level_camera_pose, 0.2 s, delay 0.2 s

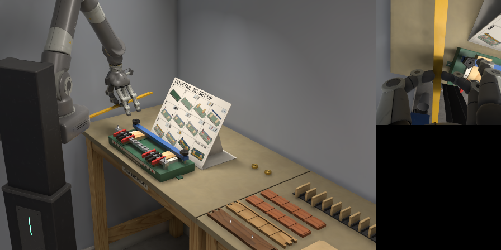R -318 906 2281, 4 100 2, 74 -1 -68, 12, tips 0 -20 158, 30 98 176, 0 16 160, -30 98 175. Base. Camera 1053, 0 40 91, 100 0 0
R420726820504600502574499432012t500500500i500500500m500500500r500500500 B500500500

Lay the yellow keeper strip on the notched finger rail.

R418723802504600502545500411000t500515491m500476485
